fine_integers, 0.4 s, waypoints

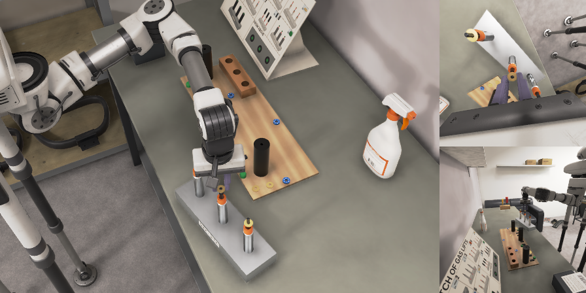R 573 -301 195, 0 1 -100, -95 32 0, 19. Base. Camera 318 -953 1209, 23 58 -78, 91 -42 -4
57272,-30115,19539,-18234,25539,88,1855,0,0,0

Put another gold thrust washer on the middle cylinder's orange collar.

57279,-30149,17799,-18234,25540,59,1350,2,-1,1
